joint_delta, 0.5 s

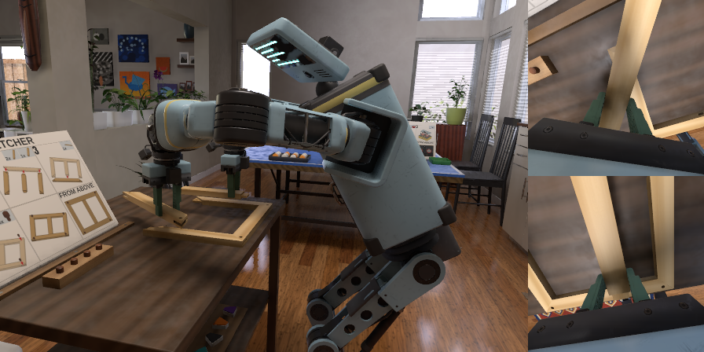R joints 130 6 -98 104 -81 81 -77, 399 45 901, 0 -1 -100, -13 -99 1, 37. L joints 135 49 -108 101 98 -81 7, 528 272 906, 1 0 -100, -68 -74 -1, 38. Torso joints 369. Base. Camera 192 1168 1201, 10 -97 -21, -99 -11 3

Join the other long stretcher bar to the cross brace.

R452409461409458460504463 L505526499506497494458490 T498 B500500500
